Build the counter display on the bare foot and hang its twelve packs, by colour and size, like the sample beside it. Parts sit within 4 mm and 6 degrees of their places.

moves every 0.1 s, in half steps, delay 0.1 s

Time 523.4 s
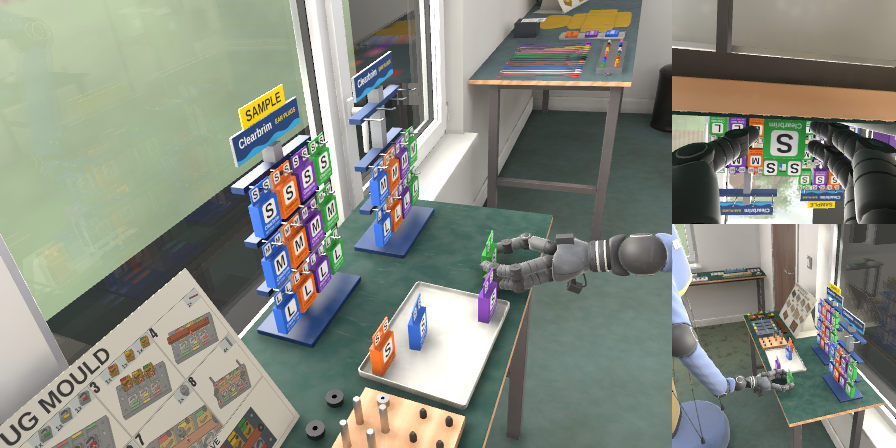C529 R566663481411521540460500409062t500457676i515542678m485542678e692553475

Rt500505500i500495500m500495500
Rt500505500i500495500
Rt500505500i500495500m500495500
Rt500501500i500499500m500500501
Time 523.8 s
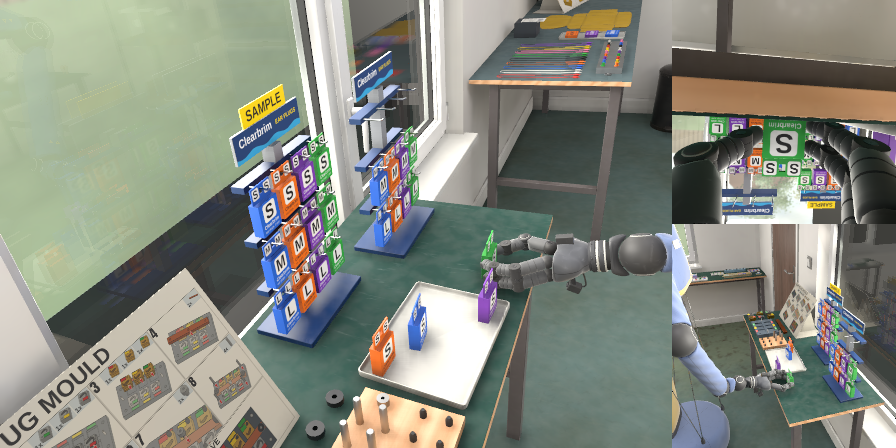C529 R566663481411521540460500409052t500462677i515537678m485537678e692553475

Rt500503499i500498500m500498500
Rt500506498i500496499m500496499
R500494500t500508498i500494499m500494498
R498470511499500498500e503474515
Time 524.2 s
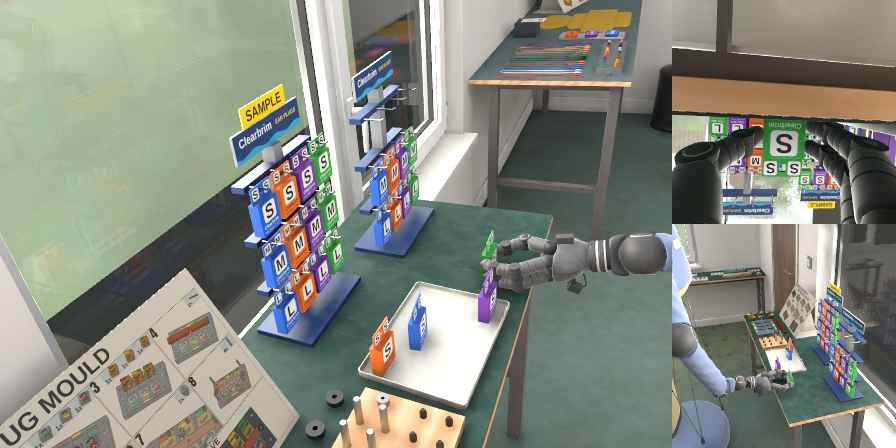C529 R566663481411521540460500409050t500464676i515536678m485536678e692553475

R493444527498502494500t500508499i500493499m500494499
R488430548496502491500
R483428562495500489500
R482426570495500489500
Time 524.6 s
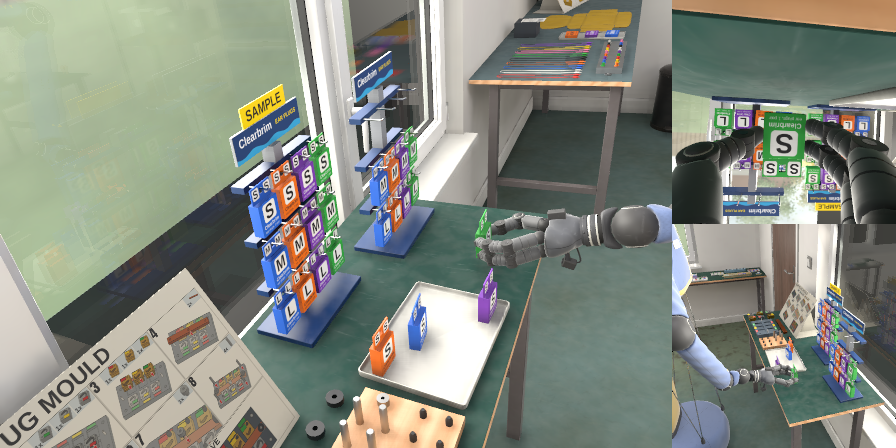C529 R564652489412526540458500409049t500464677i515536678m485536678e695543480

R481424573495502486500e527412530
R483424572495502486500
R480426571493500487500
R482426570492500486500
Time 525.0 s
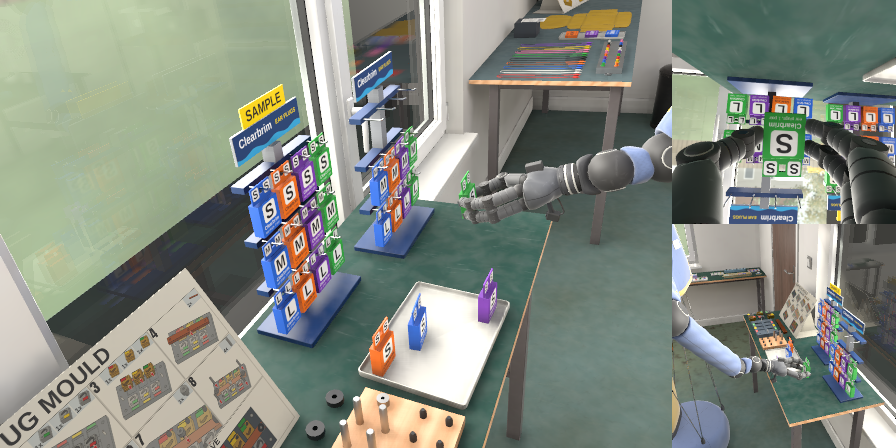C529 R560636506416535541457500410049t500464677i515536678m485536678e701525486

R483424572494502485500
R483424572495502486500
R479426570493500487500
R482426570493500487500e504450509
